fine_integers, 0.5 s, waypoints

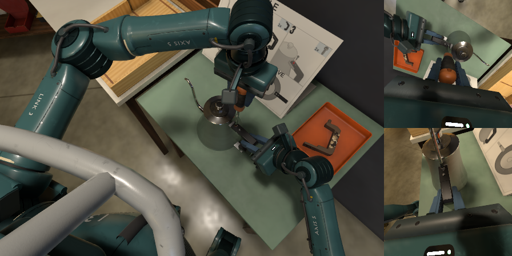R 438 -82 122, 30 73 -61, 92 -38 0, 22. L 461 -32 307, 1 -1 -100, 20 98 0, 31. Base. Camera 181 -96 782, 32 26 -91, 42 -90 -11
43766,-8155,12213,-20339,-13599,-10034,2155,46068,-3163,30665,3214,31157,-91,3135,0,0,0

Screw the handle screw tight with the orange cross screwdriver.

43760,-8244,12239,-20348,-13593,-10046,13,45827,-3045,31331,-6102,30837,14,114,9,-23,8
